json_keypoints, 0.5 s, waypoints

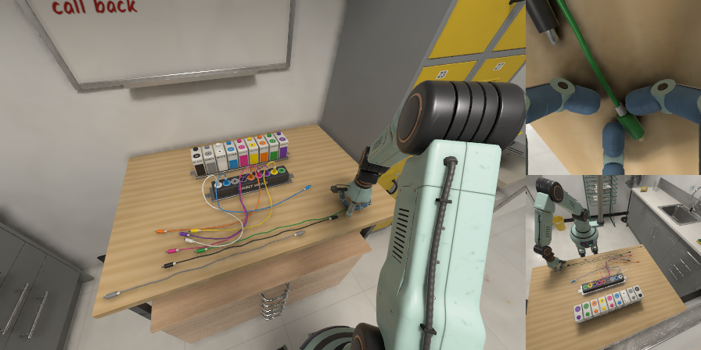R 381 -289 4, -1 1 -100, 65 -76 -1, 23, tips 0 -20 132, 16 10 133, -17 10 132. Base. Camera 49 184 647, 68 -23 -70, -32 -95 0
{"arm": {"points": [381.9, -289.6, 124.0, 367.4, -272.4, 4.2, 395.2, -305.0, 3.8], "thumb": [0.0, -19.7, 132.4], "index": [16.4, 9.7, 132.5], "middle": [-16.9, 9.9, 132.5]}, "base": [0.0, 0.0, 0.000]}

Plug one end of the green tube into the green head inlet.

{"arm": {"points": [381.5, -289.5, 117.3, 370.4, -276.1, -2.6, 391.8, -301.2, -2.8], "thumb": [0.0, -12.5, 132.6], "index": [12.3, 7.1, 132.9], "middle": [-14.0, 8.8, 132.4]}, "base": [0.1, 0.0, 0.000]}
